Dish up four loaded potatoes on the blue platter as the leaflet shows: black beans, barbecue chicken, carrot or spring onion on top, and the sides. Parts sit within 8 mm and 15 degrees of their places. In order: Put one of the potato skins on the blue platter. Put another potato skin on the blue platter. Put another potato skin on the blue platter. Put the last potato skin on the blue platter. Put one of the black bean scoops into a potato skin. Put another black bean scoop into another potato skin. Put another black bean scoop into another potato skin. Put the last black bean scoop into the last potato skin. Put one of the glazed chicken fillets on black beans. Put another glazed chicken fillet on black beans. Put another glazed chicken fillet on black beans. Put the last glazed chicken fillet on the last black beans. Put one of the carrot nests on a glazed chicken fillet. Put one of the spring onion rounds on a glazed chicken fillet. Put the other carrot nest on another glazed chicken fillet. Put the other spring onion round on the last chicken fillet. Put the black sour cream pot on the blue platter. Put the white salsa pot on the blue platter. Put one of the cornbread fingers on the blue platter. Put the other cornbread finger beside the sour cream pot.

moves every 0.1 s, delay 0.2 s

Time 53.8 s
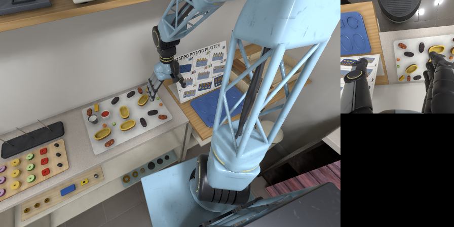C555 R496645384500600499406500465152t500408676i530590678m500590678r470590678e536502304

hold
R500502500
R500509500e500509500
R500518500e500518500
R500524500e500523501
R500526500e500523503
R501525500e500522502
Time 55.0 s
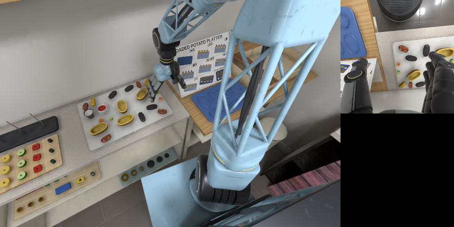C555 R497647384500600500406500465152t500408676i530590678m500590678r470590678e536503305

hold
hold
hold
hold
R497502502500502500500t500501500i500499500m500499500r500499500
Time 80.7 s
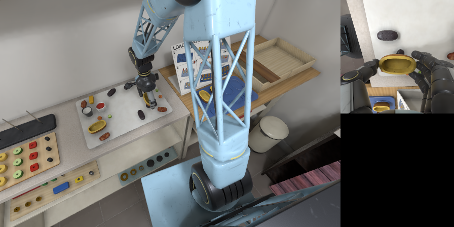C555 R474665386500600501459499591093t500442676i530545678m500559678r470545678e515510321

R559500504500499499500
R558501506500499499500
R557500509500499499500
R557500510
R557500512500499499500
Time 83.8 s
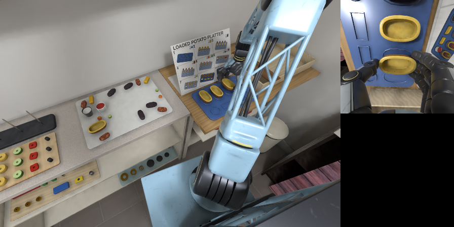C555 R592674424500600500453500588093t500442676i530545678m500559678r470545678e566525343

R500505500t500502500m500497500
R500503500t500499500m500501500r500501500
Ri500501500
Rt500499500i500502500m500501500r500502500
Rt500499500m500501500r500502500
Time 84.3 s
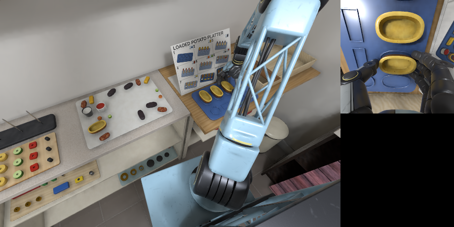C555 R592680424500600500453500588095t500441676i530545678m500559678r470545678e567527346

Rt500497500i500504500m500503500r500504500
Rt500492500i500509500m500506500r500509500
Rt500490500i500515500m500509500r500515500
Rt500493500i500515500m500506500r500515500
Rt500498500
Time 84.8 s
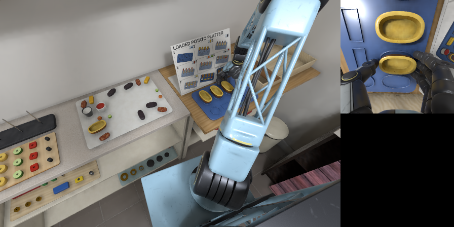C555 R592680424500600500453500588108t500435676i530554678m500566678r470554678e567527346

Rt500501500m500499500
R499497500t500502500m500498500
R499490500m500497500
R497482498500499500500m500497500
R489476494500497500500m500497500
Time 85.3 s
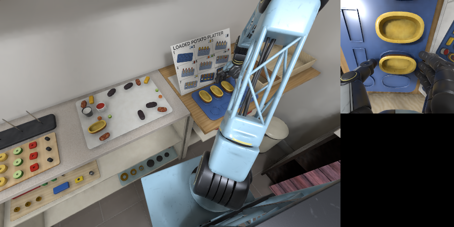C555 R592678424500600500453500588110t500434676i530564678m500567678r470564678e567526345

R478476489500494500500t500497500i500504500m500501500r500503500
R464482483500490500500t500496500m500503500r500504500
R454489478500487500500i500504500r500504500
R449495476500486500500
R449497476499487500500
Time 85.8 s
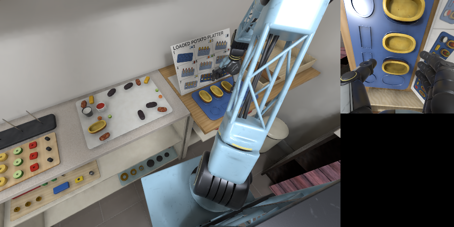C555 R581669418500600500444500583112t500431676i530567678m500567678r470566678e562520338

R449499476499487500500
R449499476499486500500
R449499475500486501500
R449499475500486501500
R449500475499486501500
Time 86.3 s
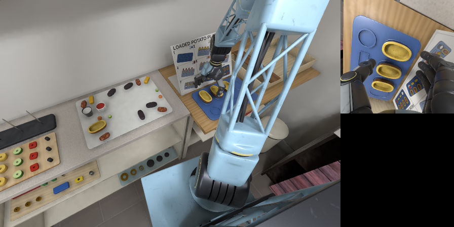C555 R552667405500600501423500564114t500430676i530568678m500568678r470568678e550511326

R449500476499486500500
R448500477499487500500
R448499477500487500500
R448499477500486501500
R449499477499486501500
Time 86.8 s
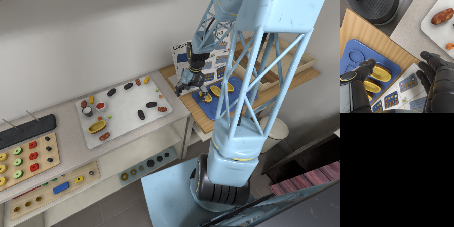C555 R525667392501600500410501544114t500430676i530568678m500568678r470568678e540508320

R448500478499486501500
R448500479500486501500
R448499480500486500500
R447499480500487500500
R447500480499487501500
